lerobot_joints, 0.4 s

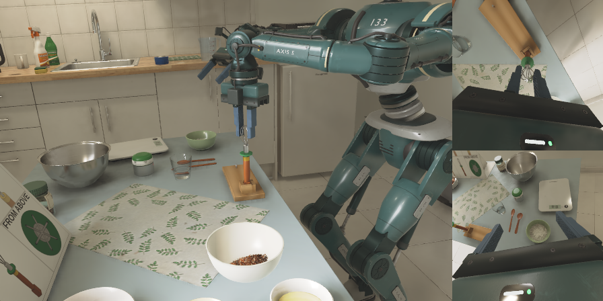R joints 77 77 -72 127 56 -56 -133, 506 -280 249, 77 16 -61, 20 -98 0, 110. L joints 87 22 -80 71 84 -97 -104, 558 118 173, 1 1 -100, -47 88 0, 24. Torso joints 331. Base. Camera 916 936 450, -33 -88 -34, -93 37 -5
{"right_j1.pos": 77.1, "right_j2.pos": 77.2, "right_j3.pos": -71.7, "right_j4.pos": 127.1, "right_j5.pos": 55.6, "right_j6.pos": -56.4, "right_j7.pos": -132.8, "right_grip.pos": 100, "left_j1.pos": 87.1, "left_j2.pos": 22.0, "left_j3.pos": -80.3, "left_j4.pos": 71.1, "left_j5.pos": 84.1, "left_j6.pos": -97.3, "left_j7.pos": -103.7, "left_grip.pos": 22, "t1.pos": 331.2, "forward.pos": 0.0, "left.pos": 0.0, "turn_left.pos": 0.0}

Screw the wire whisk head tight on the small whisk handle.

{"right_j1.pos": 77.1, "right_j2.pos": 77.2, "right_j3.pos": -71.7, "right_j4.pos": 127.1, "right_j5.pos": 55.6, "right_j6.pos": -56.5, "right_j7.pos": -132.8, "right_grip.pos": 100, "left_j1.pos": 86.8, "left_j2.pos": 22.1, "left_j3.pos": -79.9, "left_j4.pos": 71.1, "left_j5.pos": 84.0, "left_j6.pos": -97.4, "left_j7.pos": -152.6, "left_grip.pos": 19, "t1.pos": 331.3, "forward.pos": 0.0, "left.pos": -0.1, "turn_left.pos": 0.0}
